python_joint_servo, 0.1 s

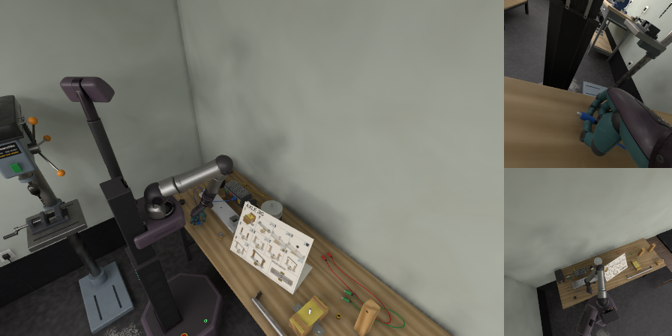R joints 19 76 34 111 141 -47 66, 264 73 14, -6 -17 -98, -94 35 0, 1, tips 18 35 105, 19 57 107, 6 45 63, -10 43 56, -22 42 51. Torso joints 806. Base. Camera -150 -1053 1229, 49 66 -57, 79 -62 -3
arm.servo_j([0.335, 1.324, 0.602, 1.943, 2.468, -0.815, 1.146])
arm.gripper.move(0.001)
arm.move_thumb(0.018, 0.035, 0.105)
arm.move_index(0.019, 0.057, 0.107)
arm.move_middle(0.006, 0.045, 0.063)
arm.move_ring(-0.010, 0.043, 0.056)
arm.move_little(-0.022, 0.042, 0.051)
torso.move(0.806)
base.move(0.000, 0.000, 0.000)

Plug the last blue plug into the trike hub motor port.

arm.servo_j([0.314, 1.263, 0.626, 1.950, 2.477, -0.915, 1.134])
arm.gripper.move(0.000)
arm.move_thumb(0.021, 0.055, 0.093)
arm.move_index(0.024, 0.036, 0.093)
arm.move_middle(0.007, 0.045, 0.063)
arm.move_ring(-0.010, 0.044, 0.055)
